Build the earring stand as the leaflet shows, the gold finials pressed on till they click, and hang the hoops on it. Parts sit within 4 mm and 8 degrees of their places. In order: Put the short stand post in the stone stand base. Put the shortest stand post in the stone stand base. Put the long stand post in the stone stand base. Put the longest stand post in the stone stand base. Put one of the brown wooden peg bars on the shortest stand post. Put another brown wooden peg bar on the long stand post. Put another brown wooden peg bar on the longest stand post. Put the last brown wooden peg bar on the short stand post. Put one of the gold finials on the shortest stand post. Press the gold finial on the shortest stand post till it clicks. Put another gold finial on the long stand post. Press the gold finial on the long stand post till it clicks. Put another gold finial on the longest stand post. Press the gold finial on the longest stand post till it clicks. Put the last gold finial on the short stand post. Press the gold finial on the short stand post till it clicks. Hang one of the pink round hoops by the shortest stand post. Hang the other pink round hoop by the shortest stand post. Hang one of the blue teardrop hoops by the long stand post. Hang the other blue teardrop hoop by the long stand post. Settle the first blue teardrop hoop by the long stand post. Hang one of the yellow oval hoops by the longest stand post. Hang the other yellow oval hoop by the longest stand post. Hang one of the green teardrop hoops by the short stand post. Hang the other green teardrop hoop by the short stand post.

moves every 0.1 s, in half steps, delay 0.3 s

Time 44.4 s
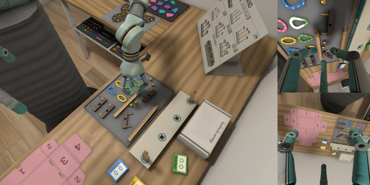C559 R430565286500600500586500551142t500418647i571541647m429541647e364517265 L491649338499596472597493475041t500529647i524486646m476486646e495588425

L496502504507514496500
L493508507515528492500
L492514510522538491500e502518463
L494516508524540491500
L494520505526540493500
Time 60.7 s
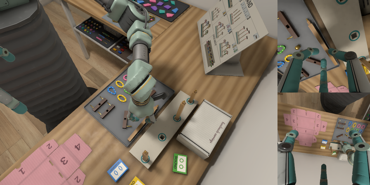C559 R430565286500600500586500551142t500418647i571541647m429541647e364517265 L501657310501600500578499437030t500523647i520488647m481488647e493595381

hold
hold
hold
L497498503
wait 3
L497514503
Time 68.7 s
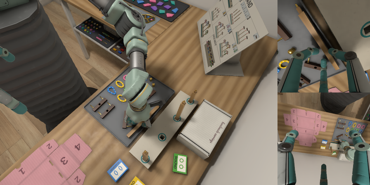C559 R430565286500600500586500551142t500418647i571541647m429541647e364517265 L497667310500600500572500430030t500523647i520489646m480489647e489600380

hold
hold
hold
Lt500494500i495503500m505503500
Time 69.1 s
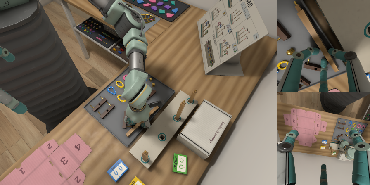C559 R430565286500600500586500551142t500418647i571541647m429541647e364517265 L497669310500600500572500430030t500523647i520489646m480489647e488600380

hold
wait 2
Lt500497499i498501500m502502499
Lt500495499i498501500m503503498
Lt500494498i497501500m503504497
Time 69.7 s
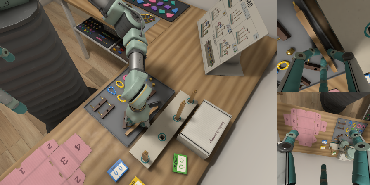C559 R430565286500600500586500551142t500418647i571541647m429541647e364517265 L497669310500600500572500430021t500519647i516491647m484490647e488600380

Lt500494497i497502499m503505497
hold
Lt500495496i499503498m501506498
hold
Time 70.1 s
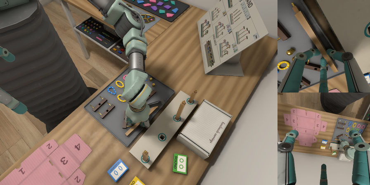C559 R430565286500600500586500551142t500418647i571541647m429541647e364517265 L497669310500600500572500430018t500517647i514491647m486491646e488600380

hold
hold
hold
L499482501501500499500
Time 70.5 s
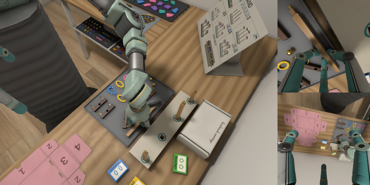C559 R430565286500600500586500551142t500418647i571541647m429541647e364517265 L497669310500600500572500430018t500518646i513491646m486492645e488600380

L499466501502502496500
L497454500502506487500
L494454500501510477500
L493458498501516469500
L493464498503520462500
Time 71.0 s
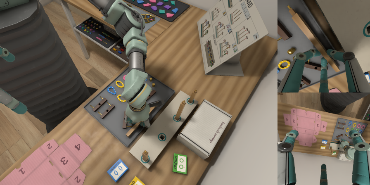C559 R430565286500600500586500551142t500418647i571541647m429541647e364517265 L497667310501600500572500430018t500518646i513491646m486493645e489600380

L494466497503522459500
L493468495505524458500e491508487
L495468494505524458500
L496470493505524458500
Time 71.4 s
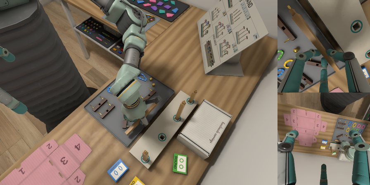C559 R430565286500600500586500551142t500418647i571541647m429541647e364517265 L497660310516599500565490425018t500518646i513491646m486493645e490598380

L499470493505524458500
L500470492505526458500
L502470490505526458500
L506472489505526458500
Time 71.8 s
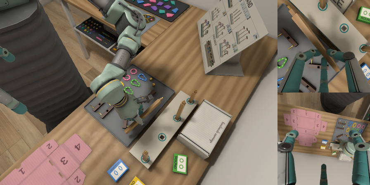C559 R430565286500600500586500551142t500418647i571541647m429541647e364517265 L497656309539592498550477417018t500518646i513491646m486493645e489599379

L509472486505526458500
L512474486505526458500
L515476487506526459500
L518478487506526459500
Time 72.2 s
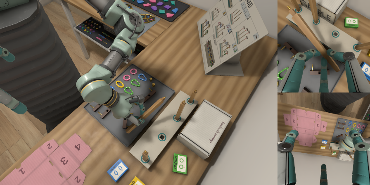C559 R430565286500600500586500551142t500418647i571541647m429541647e364517265 L498651307559580493531469410018t500518646i513491646m485493645e488600377

L522478485506526459500
L525480483505528461500
L528482483505528461500
L531486483505528461500
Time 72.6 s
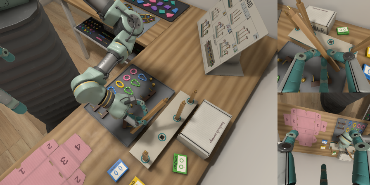C559 R430565286500600500586500551142t500418647i571541647m429541647e364517265 L502647304575565485509467406018t500518646i513491646m485493645e488600376

L533488483506530459500
L535490485506530459500
L535492485506530459500
L533496486505530461500
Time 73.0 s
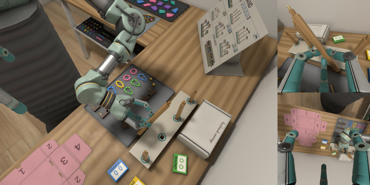C559 R430565286500600500586500551142t500418647i571541647m429541647e364517265 L507644301584547474487470406018t500518646i513491646m485493645e490597376

L532498487506530462500
L530502489506532462500
L527504491506532462500
L522506494506532462500
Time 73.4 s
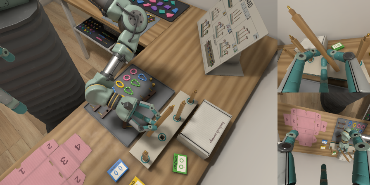C559 R430565286500600500586500551142t500418647i571541647m429541647e364517265 L513642297587527460465478409018t500518646i513491646m485493645e492594375

L516506496504528466500
L509506498504524472500
L503504500502516482500
L499502501502510490500
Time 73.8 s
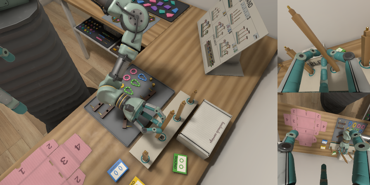C559 R430565286500600500586500551142t500418647i571541647m429541647e364517265 L518643295583510445446491417018t500518646i513491646m485493645e493592376

hold
hold
hold
hold
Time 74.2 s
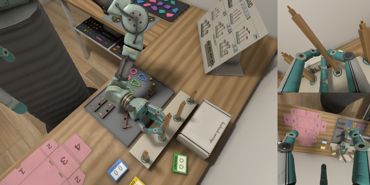C559 R430565286500600500586500551142t500418647i571541647m429541647e364517265 L519644294577500436436500423018t500518646i513491646m485493645e493592376

L499500501503498497500
L499504501507498496500
L497508500509498495500
L497510500509498495500
L497510500
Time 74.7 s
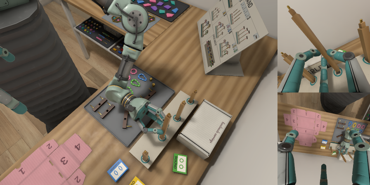C559 R430565286500600500586500551142t500418647i571541647m429541647e364517265 L519644294577500436436501423018t500518646i513491646m485493645e494592376

L497512500
L499510501
L499510501
L497510503
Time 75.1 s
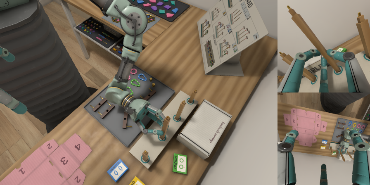C559 R430565286500600500586500551142t500418647i571541647m429541647e364517265 L520647294577501437437506423018t500518646i513491646m485493645e492593374

L496510501
L496510501
L497510500
L497510500
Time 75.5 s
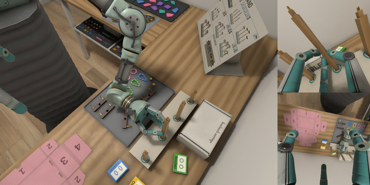C559 R430565286500600500586500551142t500418647i571541647m429541647e364517265 L520649294577501437437506423018t500518646i513491646m485493645e491594374

L497510500
hold
hold
L497498503
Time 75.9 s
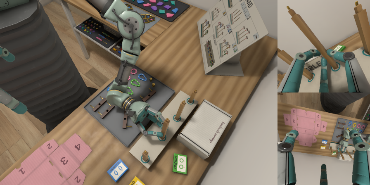C559 R430565286500600500586500551142t500418647i571541647m429541647e364517265 L520651294577501437437506423018t500518646i513491646m485493645e490596373

hold
hold
Lt500509500i510494500m488493499
Lt500514500i511494499m490494498
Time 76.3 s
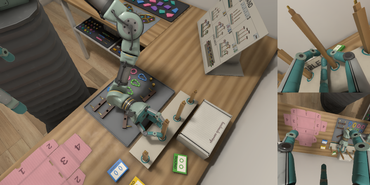C559 R430565286500600500586500551142t500418647i571541647m429541647e364517265 L519652294577501437437506423018t500518646i514491646m486493645e489596373

Lt500518499i510494498m490494498
Lt500505500i505498500m495497500
Lt500496501i500501501m500499502
Lt500492501i498502502m503501503
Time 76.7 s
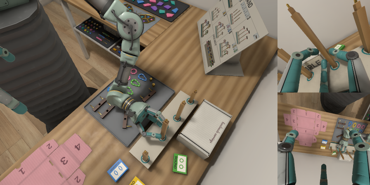C559 R430565286500600500586500551142t500418647i571541647m429541647e364517265 L519652295577501437437506423036t500528646i521486645m478488644e489596373

Lt500494501i497502501
hold
hold
hold
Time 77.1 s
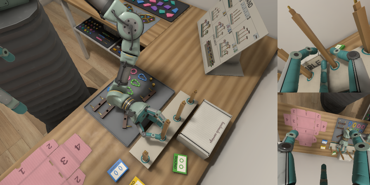C559 R430565286500600500586500551142t500418647i571541647m429541647e364517265 L519652294577501437437506423038t500527646i523486646m476487646e489596373

hold
hold
hold
L484496512t500498499i498502499m502501499
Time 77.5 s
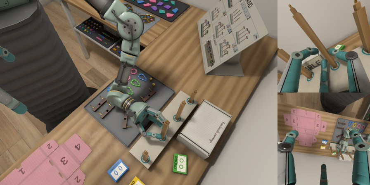C559 R430565286500600500586500551142t500418647i571541647m429541647e364517265 L519652294577501437437506423034t500525646i521487646m478488646e489596373

L469496523500500503500t500493498i492505497m509505497
L460496531497496508500t500497499i497502499m503501499
L462496529494492517500t500493497i491505496m510505496e504502516
L471496521490486528500t500504501i504498502m496497502
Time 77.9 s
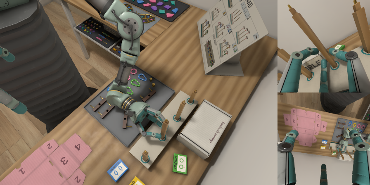C559 R430565286500600500586500551142t500418647i571541647m429541647e364517265 L519652295577501437437506423032t500524646i520488646m479488646e489596373

L480494513487482536500t500504502
L487494506487480539500
L487494506485478540500
L488496505484476539500
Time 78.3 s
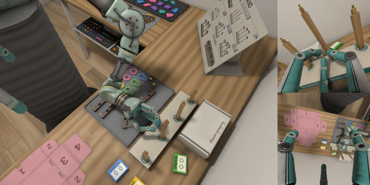C559 R430565286500600500586500551142t500418647i571541647m429541647e364517265 L513652300580508440440497420022t500520645i516491644m484491645e490597377

L487496506484474539500
L488496508485474538500
L488496508485474538500
L488496508485474538500
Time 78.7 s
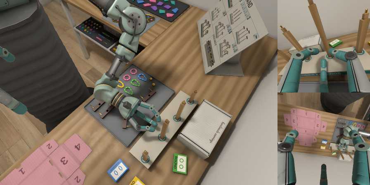C559 R430565286500600500586500551142t500418647i571541647m429541647e364517265 L512652301584522450454478414031t500524647i520488646m480488646e491597379

L487496506485472538500
L485496508487470536500
L484496506487470536500
L483496508487470536500e497500494
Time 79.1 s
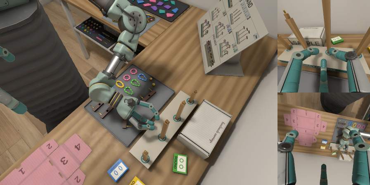C559 R430565286500600500586500551142t500418647i571541647m429541647e364517265 L510653302584538460474463411031t500524647i520488646m480488647e491597380

L483496508487470536500
L483494508486470535500
L481494509487470533500
L478496509487470533500
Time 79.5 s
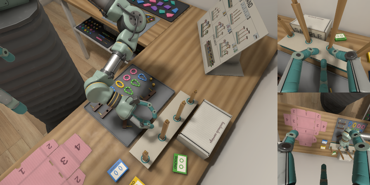C559 R430565286500600500586500551142t500418647i571541647m429541647e364517265 L508653304580553471499453412031t500524647i520488646m480488647e490598380

L478496509487468533500
L476496509487468533500
L474494510487468533500
L473494509488468535500
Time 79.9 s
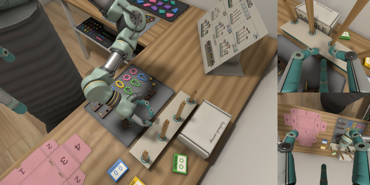C559 R430565286500600500586500551142t500418647i571541647m429541647e364517265 L505653306572566480524449417031t500524647i520488646m480488647e490599380

L471494510488468535500
L468494510490466534500
L466494510489466532500
L464494511489466532500
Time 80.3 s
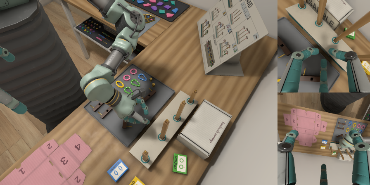C559 R430565286500600500586500551142t500418647i571541647m429541647e364517265 L501654307561579487548451427031t500524647i520488646m480488647e489600381

L464494511489468532500
L463494510491468532500
L460496509491466532500
L460498509494466532500
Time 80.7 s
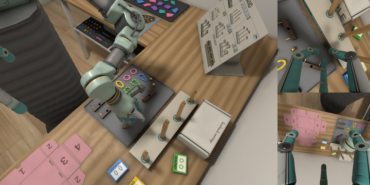C559 R430565286500600500586500551142t500418647i571541647m429541647e364517265 L495654309546588493570458442031t500524647i520488646m480488647e488601381

L460498509494464532500
L461500508496464531500
L461502508496464531500
L464508508497466530500
